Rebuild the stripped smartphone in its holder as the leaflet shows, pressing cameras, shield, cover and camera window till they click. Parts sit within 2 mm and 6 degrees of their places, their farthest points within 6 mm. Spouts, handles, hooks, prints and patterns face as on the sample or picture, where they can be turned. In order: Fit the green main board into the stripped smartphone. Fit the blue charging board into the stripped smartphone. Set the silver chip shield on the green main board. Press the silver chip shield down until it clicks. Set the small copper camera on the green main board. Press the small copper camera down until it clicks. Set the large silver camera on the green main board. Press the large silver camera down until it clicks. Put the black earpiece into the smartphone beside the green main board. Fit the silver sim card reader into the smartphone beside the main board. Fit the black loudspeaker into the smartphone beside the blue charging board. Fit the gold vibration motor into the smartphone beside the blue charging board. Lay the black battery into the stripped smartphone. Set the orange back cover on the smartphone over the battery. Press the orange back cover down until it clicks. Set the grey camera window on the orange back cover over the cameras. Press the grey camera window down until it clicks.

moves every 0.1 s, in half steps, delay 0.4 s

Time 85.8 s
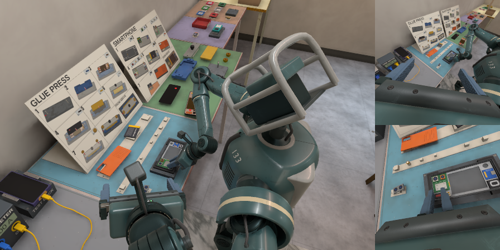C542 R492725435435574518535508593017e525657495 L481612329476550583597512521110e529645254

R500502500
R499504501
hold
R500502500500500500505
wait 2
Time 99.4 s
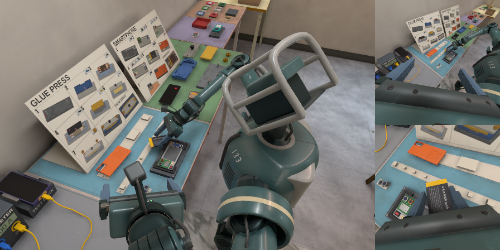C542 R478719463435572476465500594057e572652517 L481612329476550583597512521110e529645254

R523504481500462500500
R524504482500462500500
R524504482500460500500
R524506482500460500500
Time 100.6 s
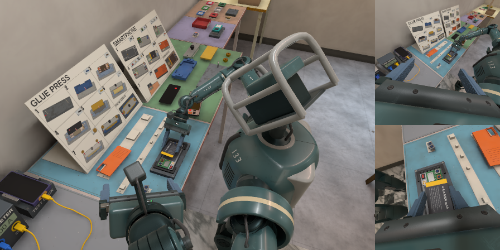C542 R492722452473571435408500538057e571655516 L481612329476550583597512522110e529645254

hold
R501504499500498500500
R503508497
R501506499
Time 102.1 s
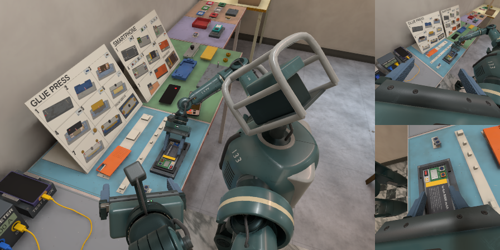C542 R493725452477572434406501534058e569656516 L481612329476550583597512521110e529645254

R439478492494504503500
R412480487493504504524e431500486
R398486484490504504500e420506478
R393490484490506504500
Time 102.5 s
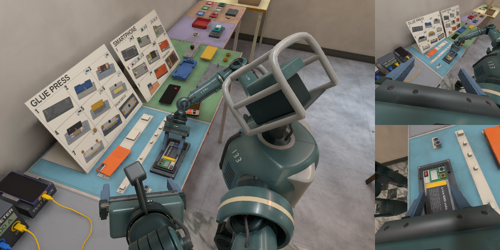C542 R491724451477571434406501534062e567656516 L481612329476550583597512521110e529645254

R393496484490506504500
R394500486490506507500
R394506486490506507500
R394512486491506506500
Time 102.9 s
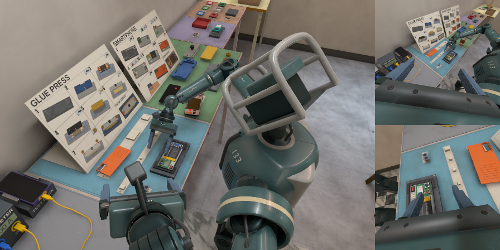C542 R472720448474566430407501537080e550658511 L481612329475550583597512522110e529645254

R398520484491506506500
R410526487493506504500
R438528493494504503500
R468526495
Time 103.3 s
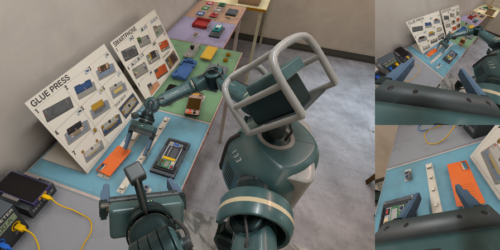C542 R448720445468560426408501540086e533665501 L481612329475550583597512522110e529645254

R489518500
hold
hold
hold
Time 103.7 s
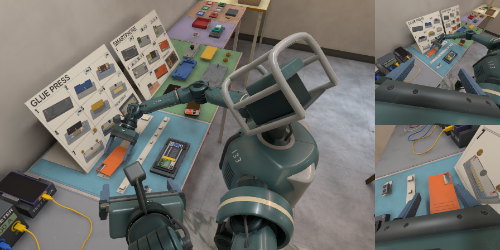C542 R431725442465555424409501542086e522673488 L481613329476550583597512522110e529645254

R500508500
R500514500500500500484
R500510500
hold
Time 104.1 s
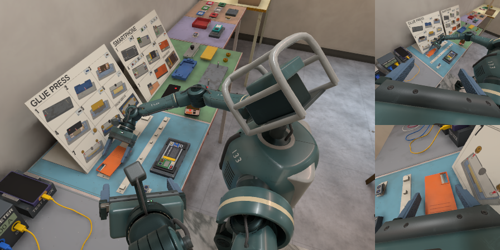C542 R431726442464555424410501543086e522673488 L481612329476550583597512522110e529645254

hold
R501498501
R510486502
R524472502e524470536
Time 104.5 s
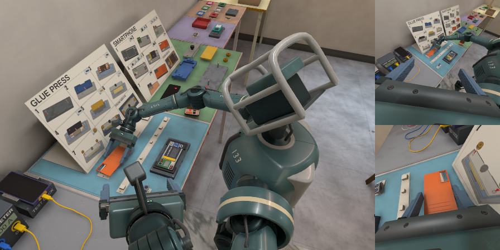C542 R430728442464555424410501543072e522675487 L481612329476550583597512521110e529645254

R556466507500498500500
R586466511500496500500
R604474513500494500500
R609482512500494500500
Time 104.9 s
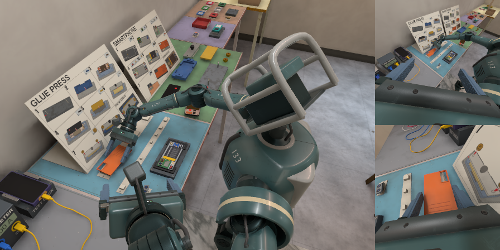C542 R433725442464555424410501543072e524672491 L481613329476550583597512521110e529645254

R612488512500494500500
R612494512500494500500
R612500512499494499500
R609506512499494499500e587486527
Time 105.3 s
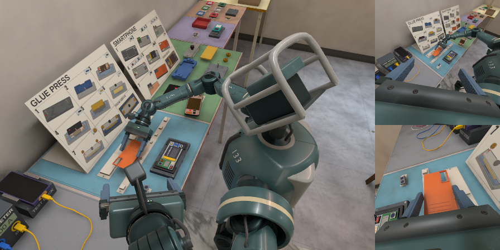C542 R454719445467555424408500540072e542665506 L481612329476550583597512521110e529645254

R600512511500494500500
R585516510500494500500
R556520507
R530518505
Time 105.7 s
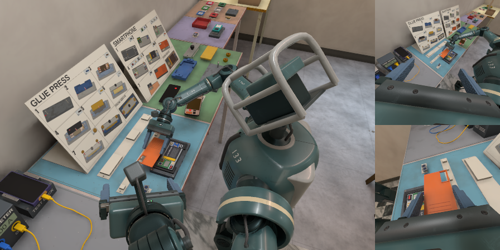C542 R479719448469555422407501537072e562662514 L481612329476550583597512521110e529646254

R510512502
hold
hold
R500500500
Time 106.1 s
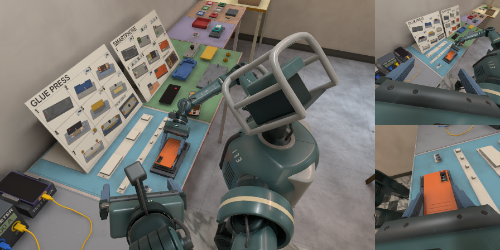C542 R492723449471555422406500535072e573662516 L481612329476550583597512521110e529646254

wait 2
R500502500500498500500
R500506500
hold
R500502500500500500505
hold
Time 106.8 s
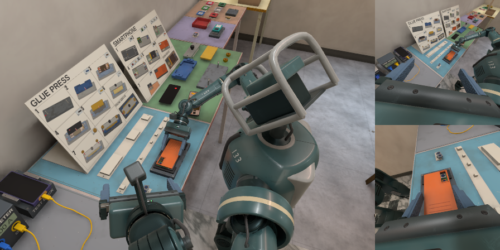C542 R492724449472555421406501534072e572662516 L481612329476550583597512521110e529646254

hold
hold
hold
R500496500
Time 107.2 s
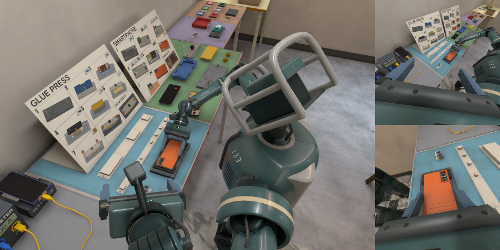C542 R492724449472555421406500534077e572663516 L481612329476550583597512521110e529646254

R500492500
hold
R501498501
R501500501500500500468
hold
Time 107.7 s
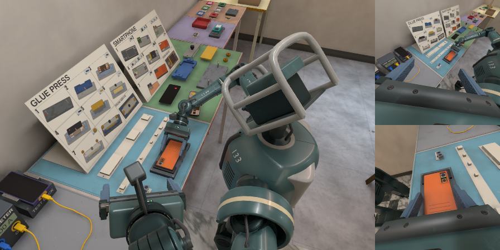C542 R492724449472555421406501534077e572662516 L481612329476550583597512521110e529646254

hold
hold
hold
hold
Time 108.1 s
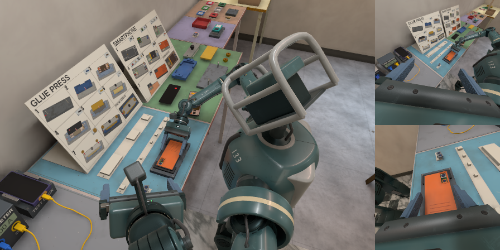C542 R493723449472555421406500534068e573662516 L481612329476550583597512521110e529646254

R500502500
R500508500
R501514501
R503518503
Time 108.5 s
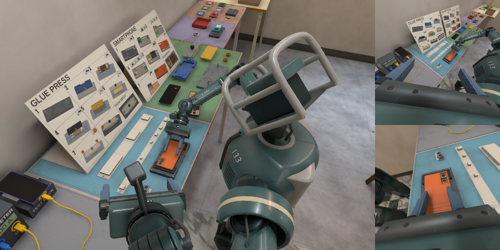C542 R493723449472555421406501534045e573662516 L481612329476550583597512521110e529646254

R506526503
R506532503
R504538504
R506540506
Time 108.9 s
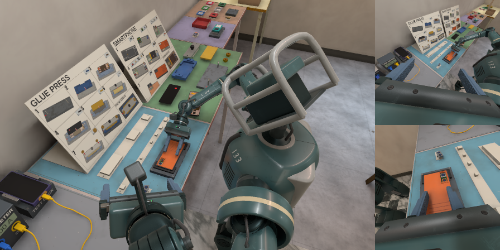C542 R493724449472554421406500534045e572663516 L481612328476550583597512522110e529645254

hold
hold
hold
R503526503
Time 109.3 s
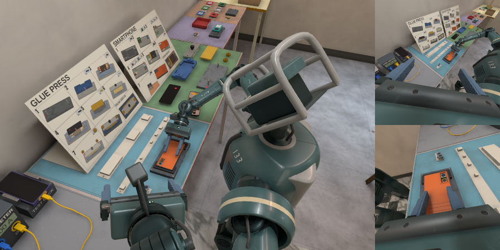C542 R493725449471552420406500534045e572664516 L482612328475550583597512522110e529645254

R501514501
R500502500
R499492499
R492480489
R485474473503498500500
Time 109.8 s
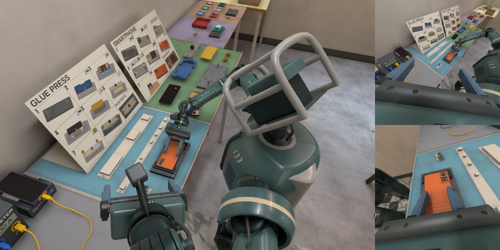C542 R493725449472552420406500534045e573664516 L481613328476550583597512521110e529646254

R471478447503492500500e448490495
R459482423503490500489
R452488410503490500500
R451496406501488499500
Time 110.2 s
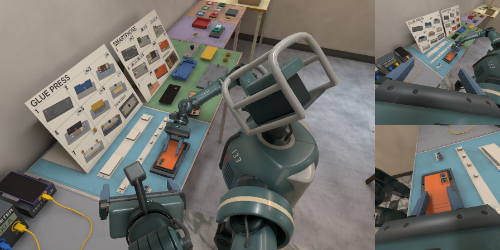C542 R492722448472555421406501534045e571662516 L481612329476550583597512521110e529646254

R449504407503488497500
R450510409503490500500e403504452
R453518412503490500500e412508446
R459526420503490500500e420512444
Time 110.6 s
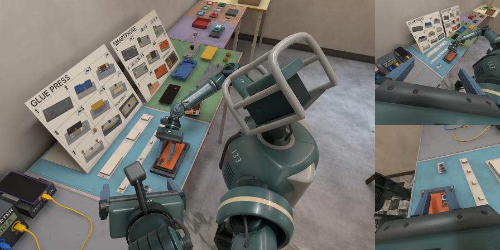C542 R483718430479557420403500526034e551662511 L481612329476550583597512522110e529645254

R473530446e446516455
R485528473501498501500e476520476
R494518491e493514490
R500506500500500500500e499504499 Le501500499
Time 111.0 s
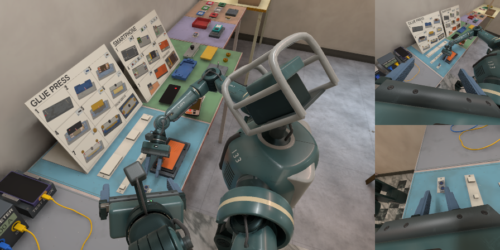C542 R472721410487559420402501517034e531664499 L481612329476550583597512521110e529645254

hold
hold
hold
hold
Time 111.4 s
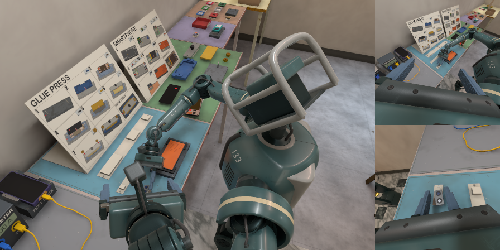C542 R469726405488559420401500515034e528667496 L481612329476550583597512521110e529645254

R499508501
R499514501500500500485
hold
hold
hold
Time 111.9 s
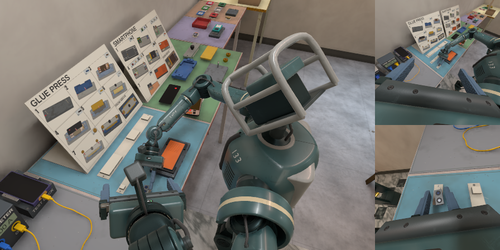C542 R469726405488559420401500515034e528667496 L481612329476550583597512522110e529645254

R500498500
R503488503
R505476511500502500500
R512468533500506500500
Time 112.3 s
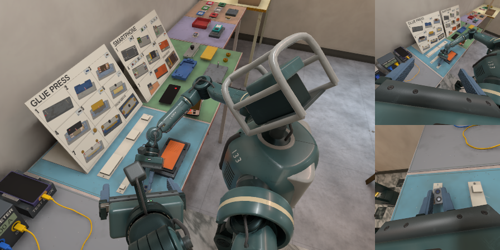C542 R469728405488559420401501515020e528668496 L481612329476550583597512522110e529645254

R522462557500510500500
R529470573500512500500
R533480580500512500500
R534492584499514499500
